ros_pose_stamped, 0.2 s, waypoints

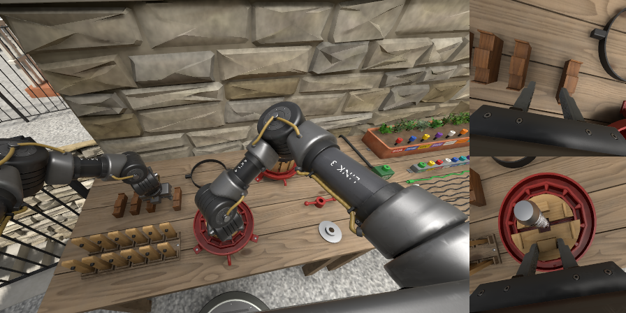R 391 -4 123, 31 2 -95, 6 -100 0, 38. L 571 258 74, 26 2 -97, 7 -100 0, 48. Base. Camera 129 -9 776, 68 -8 -73, -12 -99 0
right_pose: {position: {x: 0.3911, y: -0.0036, z: 0.1227}, orientation: {x: -0.987, y: -0.029, z: -0.157, w: 0.006}}
right_gripper: {position: 0.0377}
left_pose: {position: {x: 0.5712, y: 0.2583, z: 0.0742}, orientation: {x: -0.991, y: -0.033, z: -0.131, w: 0.004}}
left_gripper: {position: 0.0483}
base: {forward: 0.0000, left: 0.0000, turn_left: 0.000}

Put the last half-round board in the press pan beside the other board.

right_pose: {position: {x: 0.3988, y: -0.0029, z: 0.1158}, orientation: {x: -0.987, y: -0.029, z: -0.157, w: 0.006}}
right_gripper: {position: 0.0247}
left_pose: {position: {x: 0.5714, y: 0.2582, z: 0.0741}, orientation: {x: -0.991, y: -0.033, z: -0.131, w: 0.004}}
